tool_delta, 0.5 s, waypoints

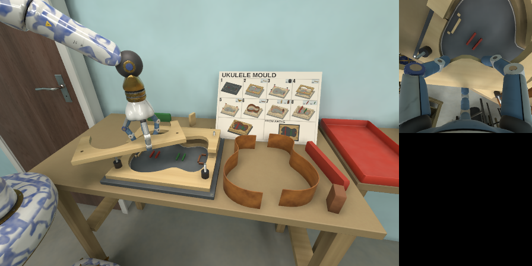R -204 347 554, 0 100 0, 100 1 -8, 74, tips 0 -41 146, 36 21 146, -46 25 146. Base. Camera 463, -2 51 86, 100 4 0

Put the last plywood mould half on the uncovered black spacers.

R433596505500499561485t499517496i474493493m532483492 B500500500
